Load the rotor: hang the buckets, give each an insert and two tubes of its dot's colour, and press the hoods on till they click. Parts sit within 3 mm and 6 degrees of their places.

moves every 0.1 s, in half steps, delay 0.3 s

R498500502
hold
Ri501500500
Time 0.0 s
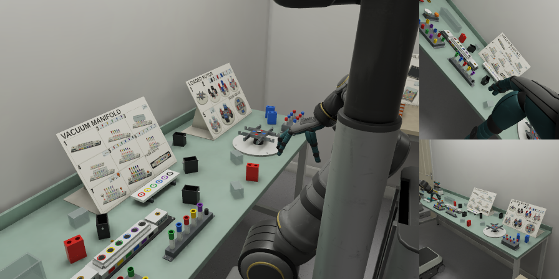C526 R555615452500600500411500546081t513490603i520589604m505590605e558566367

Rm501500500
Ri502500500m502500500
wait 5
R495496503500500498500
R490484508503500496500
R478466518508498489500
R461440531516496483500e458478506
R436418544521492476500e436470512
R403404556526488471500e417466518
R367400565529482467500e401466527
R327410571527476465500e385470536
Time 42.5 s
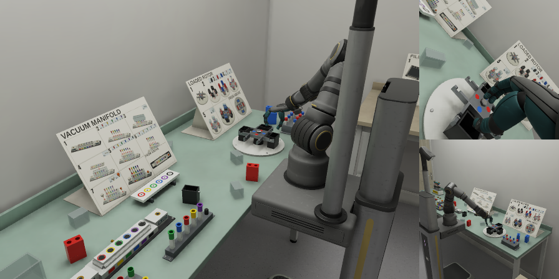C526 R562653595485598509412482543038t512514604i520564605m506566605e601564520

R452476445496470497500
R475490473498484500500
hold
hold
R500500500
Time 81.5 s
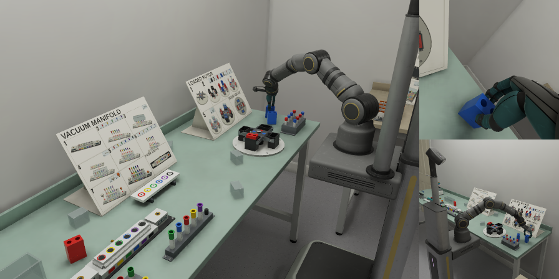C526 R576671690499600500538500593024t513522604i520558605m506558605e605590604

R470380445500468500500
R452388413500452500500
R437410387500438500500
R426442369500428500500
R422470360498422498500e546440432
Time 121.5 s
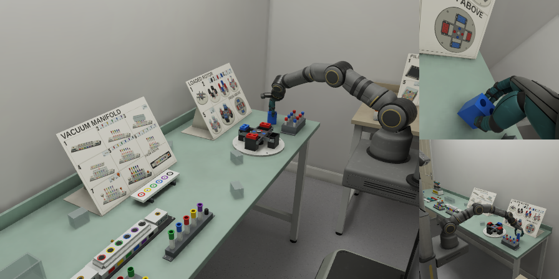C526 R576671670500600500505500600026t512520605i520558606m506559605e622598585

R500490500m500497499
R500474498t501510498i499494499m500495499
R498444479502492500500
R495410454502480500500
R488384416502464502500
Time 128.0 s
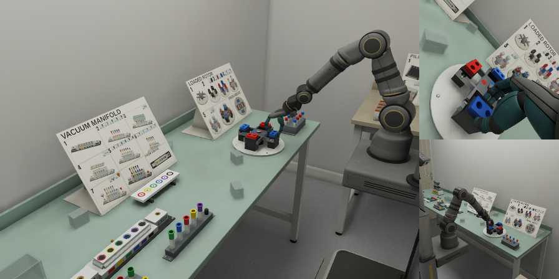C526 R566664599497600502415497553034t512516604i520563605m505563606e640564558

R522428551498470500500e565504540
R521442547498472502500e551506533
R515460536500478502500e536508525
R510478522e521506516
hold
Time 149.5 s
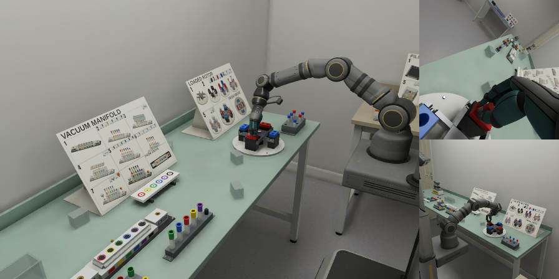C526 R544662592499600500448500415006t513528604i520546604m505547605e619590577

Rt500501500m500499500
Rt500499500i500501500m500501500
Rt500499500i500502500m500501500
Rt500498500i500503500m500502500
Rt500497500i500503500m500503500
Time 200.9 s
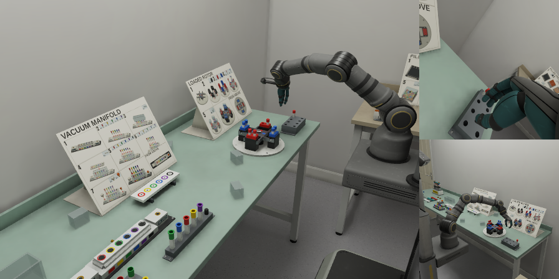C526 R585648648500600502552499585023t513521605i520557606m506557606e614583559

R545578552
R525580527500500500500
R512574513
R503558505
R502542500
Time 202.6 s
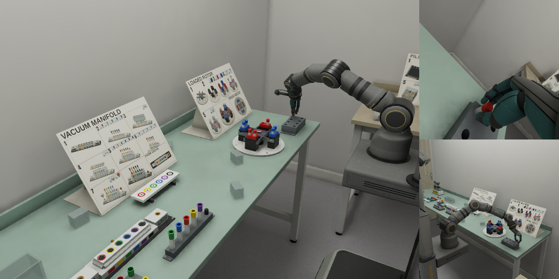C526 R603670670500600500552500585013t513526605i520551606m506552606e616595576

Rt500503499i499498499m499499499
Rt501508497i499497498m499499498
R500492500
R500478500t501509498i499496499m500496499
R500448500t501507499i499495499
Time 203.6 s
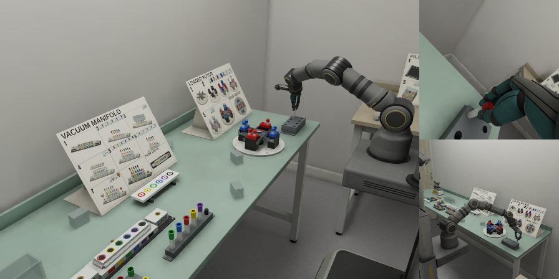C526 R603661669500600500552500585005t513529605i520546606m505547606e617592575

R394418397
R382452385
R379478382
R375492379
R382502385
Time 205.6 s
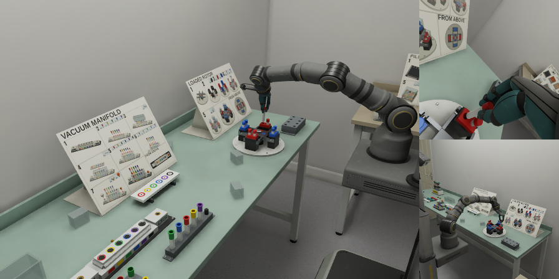C526 R558649626500600500552500585005t512529605i520546606m505547606e607591552

R498524502505500495500
R500532502
R500534502
R500536500
R502536500
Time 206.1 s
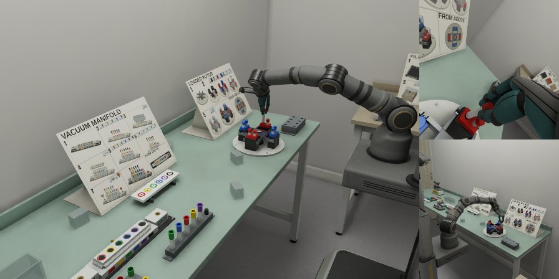C526 R558652626503600503552496585005t512529605i521546606m505547606e606593552

R500536500
R502534500
R502528500
R502518500
hold
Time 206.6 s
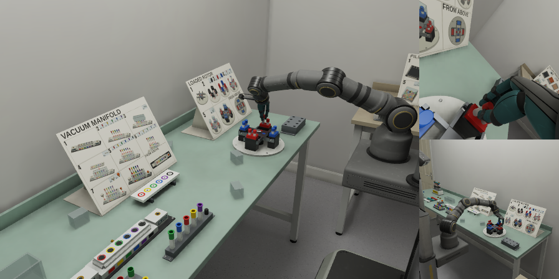C526 R557659625503600504552495585005t512529605i521546606m505547606e604596552

hold
R500500502
hold
hold
hold
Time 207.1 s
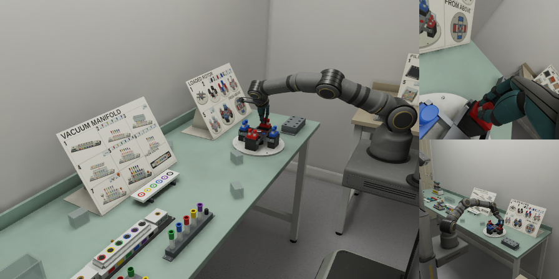C526 R558663625503600503552495585005t512529605i521546606m505547606e604597552

Rt501504499i499497499m500498499
Rt501500500i500499500m500499500
Rt500499500i500501500m500501500
Rt500499500i500502500m500502500
Rt500498500i500503500m500503500
Rt500497500i500503500m500503500
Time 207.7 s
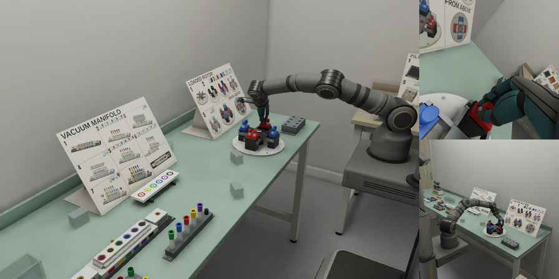C526 R557663626503600503552495585006t513528605i521546606m505547606e604597552

Rt500493499i499509499m500508499
Rt500489499i499513499m500512499
Rt500485500i500517500m500516500
Rt500489500i500512500m500512500
Rt500494500
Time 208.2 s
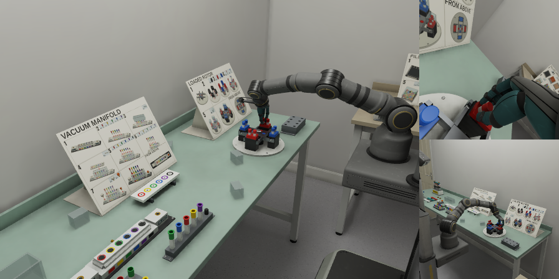C526 R557663626503600503552495585015t513524605i521551606m505552606e604597552

hold
hold
hold
hold
hold
R502490500
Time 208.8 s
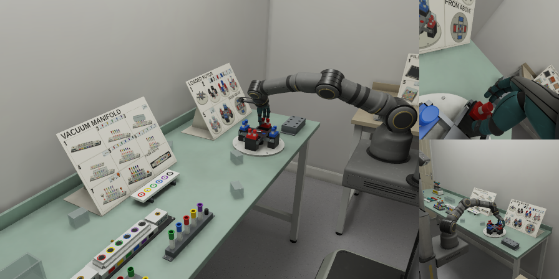C526 R557663626503600503552495585045t512510605i520568605m505568605e604597552

R502476500
R499454496500496500500
R496428487500492500500
R489422463500478500500
R479436431500458500500e530434433
R468460394500438500500
R458482365500420500500
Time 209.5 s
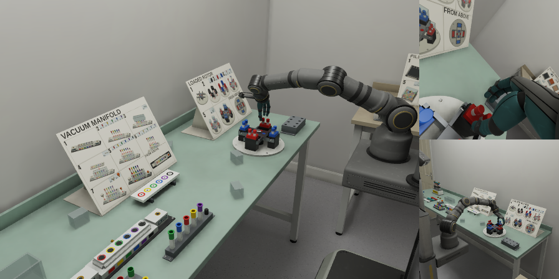C526 R557655624503600504550495587045t512510605i520568605m505568605e605594551

R451494345498410500500
R449500337498404500500
R450500333496402499500
R450500333496400499500
R449500335496402499500
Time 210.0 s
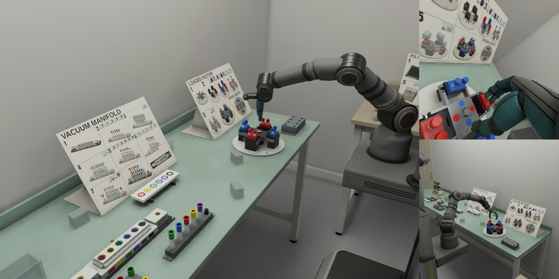C526 R549648601501600505504495600045t512510605i520568605m505568605e613580535

R447500334496402499500
R447500334498402500500
R447500334498402500500
R447500334498402500500
R447502334496402497500
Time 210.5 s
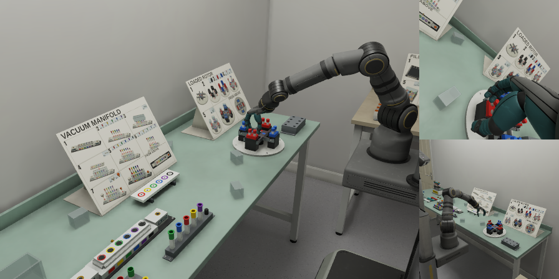C526 R539648566499600503439497579045t512510605i520568605m505568605e626570528

R447514336496402497500
R447536338496402497500
R450560351496410499500
R456580373496422499500
R467582408496442499500
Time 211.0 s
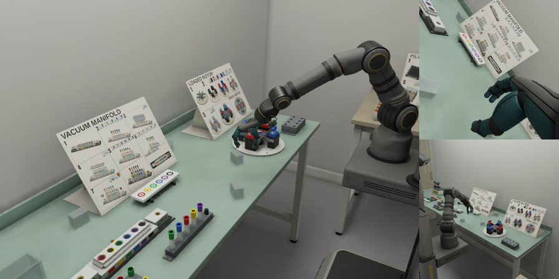C526 R528650532500600502402499521045t512510605i520568605m505568605e626569531

R480568445498464500500
R489546473498482500500
hold
hold
hold
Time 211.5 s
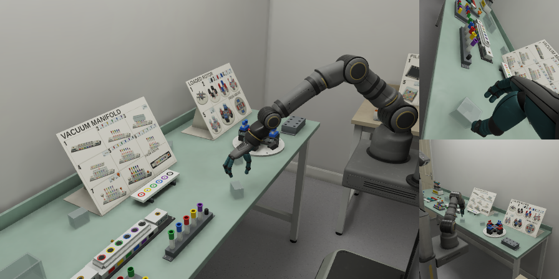C526 R521664510500600501403500475045t512510605i520568605m505568605e614580536

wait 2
R502500502
hold
R499502504
R497506504498500502500
R495518505
R497530504
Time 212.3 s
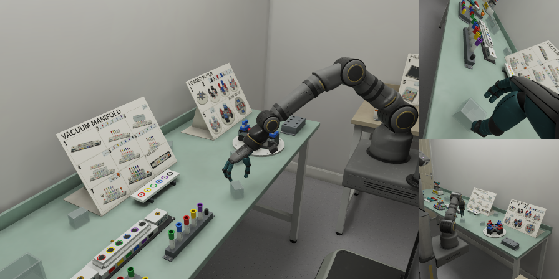C526 R521666509500600501403500474045t512510605i520568605m505568605e612582536

R500540502
R500546502
R502542502
R500532502
R502520502
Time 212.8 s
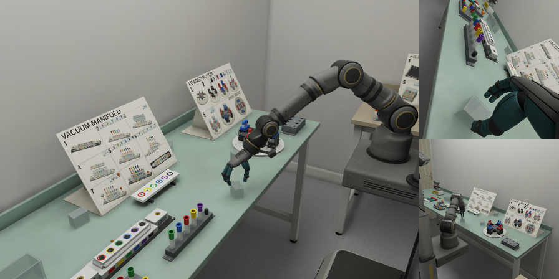C526 R520671509500600500403500474045t512510605i520568605m505568605e610584537

hold
hold
hold
hold
hold
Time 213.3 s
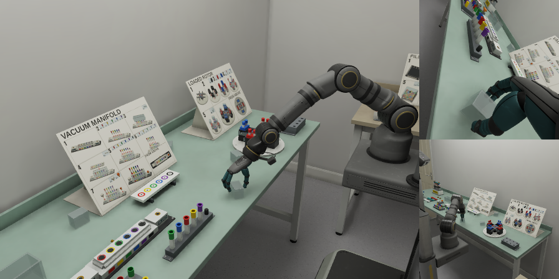C526 R520677510500600500403500474045t512510605i520568605m505568605e608587536

hold
R500496502
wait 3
Rt500503500i500497500m500497500
Rt500509500i500492500m500492500
Rt500513500i500488500m500488500
Rt500512500i500488500m500488500
Rt500502499i500499499m500500499
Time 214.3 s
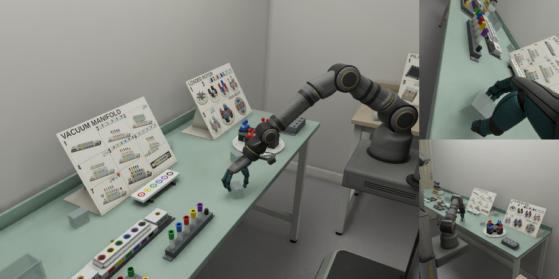C526 R520677510500600500403500474042t513512605i520566605m505566605e608587536

Rt501507498i499499499m500500498
R502498502t501509498
R504484503t501510498i499496499m500496499
R506462509500502500500t501508498i500495499
R516428530500508500500t501508499i500494499
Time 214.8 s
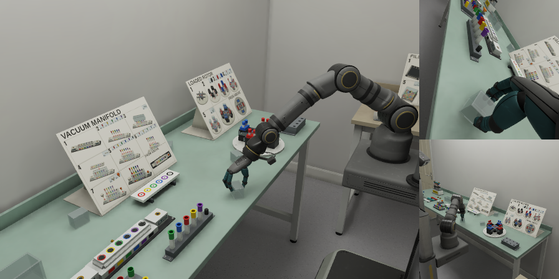C526 R520677510500600500403500474031t513517604i520561605m506561605e608587536

R529396557500514500500
R547372593500524500500
R563360623500530500500
R575366646498536498500
R583382655498540498500
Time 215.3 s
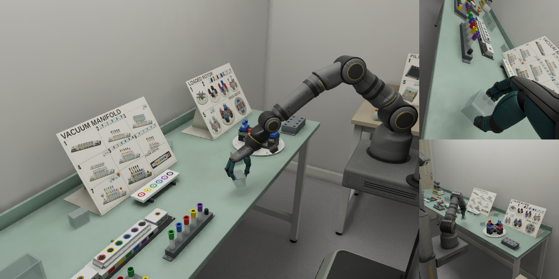C526 R523665515499600500402499478030t513518605i520560605m506560605e613581538

R584416660500540498500
R584448660500540498500
R584476662500540498500
R584490662500542498500
R582498659500542498500
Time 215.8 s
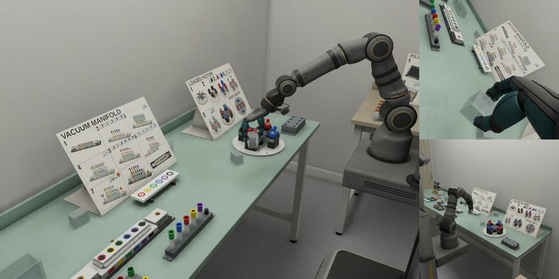C526 R538642544499600499400499504030t513517605i520560605m506560605e634564544

R582500659500542498500
R581502657500540500500
R580506653500538500500
R569522632500532500500
R554538607500526498500
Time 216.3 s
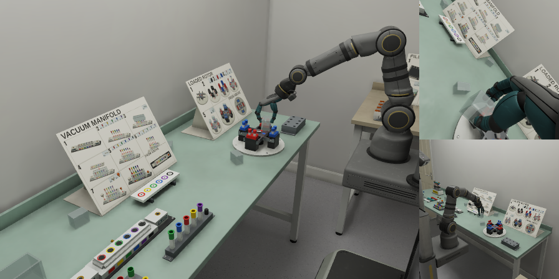C526 R554640576500600499405500532030t513517605i520560605m506560605e646559547

R535546568500518498500
R521542539
R509526516
R503514507
hold
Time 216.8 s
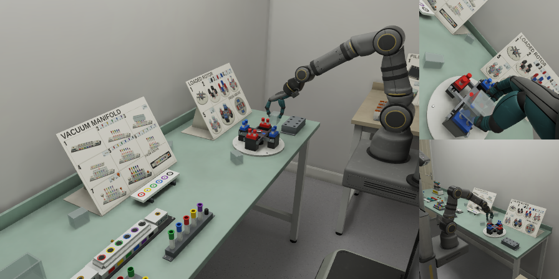C526 R566646599500600499414500550030t513517605i520560605m506560605e647560551

hold
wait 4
R498500500
hold
hold
hold
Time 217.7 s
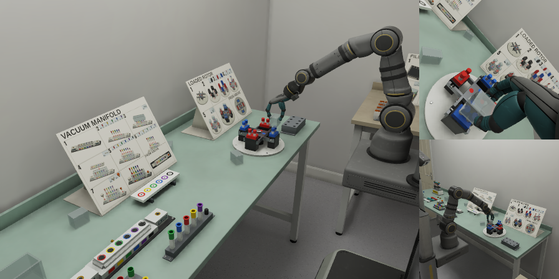C526 R567648600500600499414500551030t513517605i520560605m506560605e646560552

R499500504496502497500
R496502507491502496500
R494506511483502493500
R493512513480502490500
R494520511484502491500
R496530507
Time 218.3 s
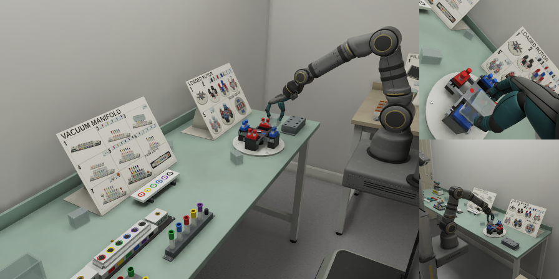C526 R566648600501600497415503552030t513517605i520560605m506560605e645560552

R497534504
R500536502
R500530500
R500520500
hold
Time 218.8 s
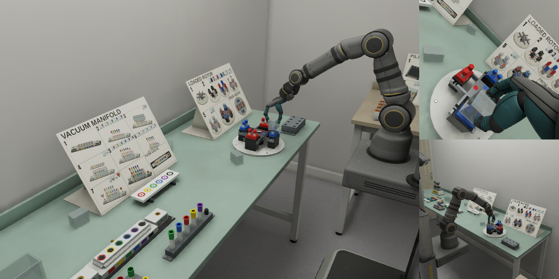C526 R565654601506599488415511552030t513517605i520560605m506560605e641563557

R502504498
R503502496
R503500496
R501500494504500503500
R501500496505500503500
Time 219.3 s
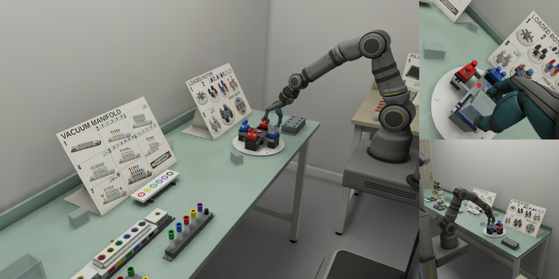C526 R565657601506599488415511552030t513517605i520560605m506560605e639564558

R503502495509500506500
R503502496511500506500
R505504497513500509500
R503504496513500509500
R502506498509500506500
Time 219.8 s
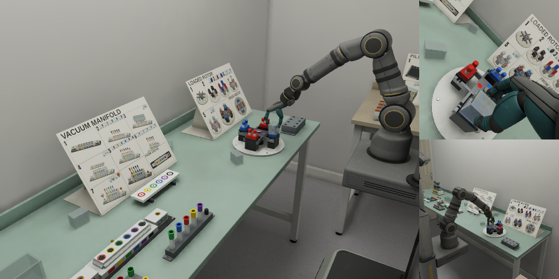C526 R566657600504600492415508552030t513517605i520560605m506560605e640563557

R500506500
hold
hold
hold
hold
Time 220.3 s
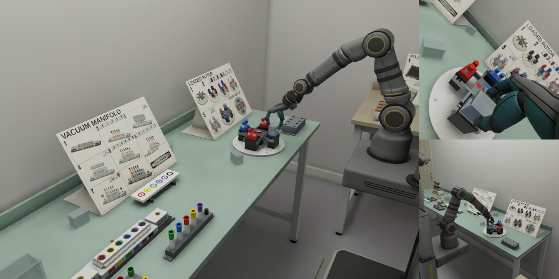C526 R566658600500600498415500553030t513517605i520560605m506560605e641562556

R502502502t502516496i499492498m499493498
R504504503500502500500t503526492i498488497m499489497
R504508503t504529490i498486496m499487496
R502512502500502498500t503529490i498485496m499486496
R502514502i498484496
R500514502m500486495
R502516500
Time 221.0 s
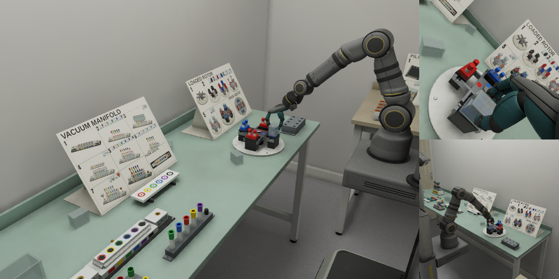C526 R566659600500600498415500553029t513519604i520560605m505560605e641563556

R502520500
R502522500
R502526500
R500530500
R502532500
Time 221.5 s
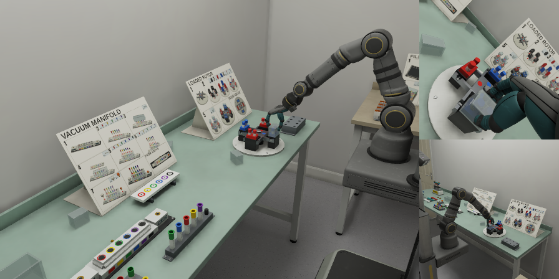C526 R566660600500600499416500554028t513519604i520559605m506559605e640563556

R502534500
hold
hold
R497500504500500500500
hold
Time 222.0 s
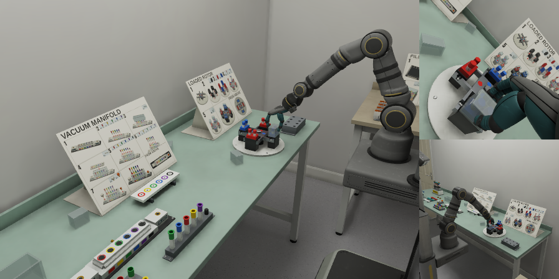C526 R566661600499600499416500554028t513518604i520559605m506559604e639563557

hold
R500504502
hold
hold
R500500502
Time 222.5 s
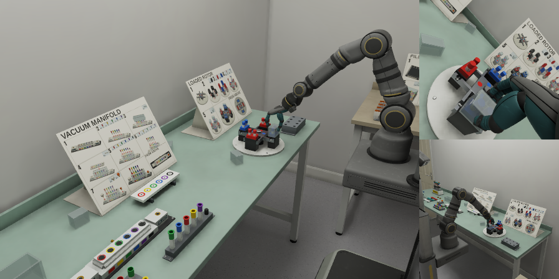C526 R566661600499600499416500554028t514518605i520558605m506558604e640563556

hold
hold
hold
R500500502
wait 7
Rt501524493i499488497m499490497
R500502502t500510498i500496499m500496499
R500504502t500499500i500501500m500501500
Rt500499500
R500504502t500499500i500502500m500502500
Rt500499500i500502500m500502500
Rt500495500i500505500m500505500
Rt500493499i500507500m500507500
Rt499495500
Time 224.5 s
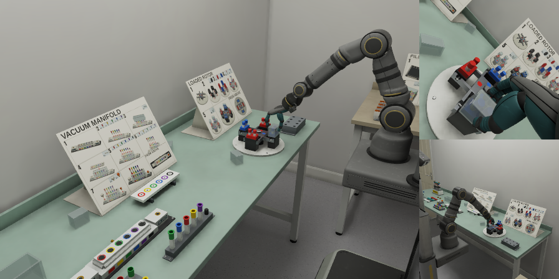C526 R566661601499600499416500554033t514515605i520560605m506560605e640563557

Rt499498500
Rt500501500
hold
R500498500t500501500
R500486500
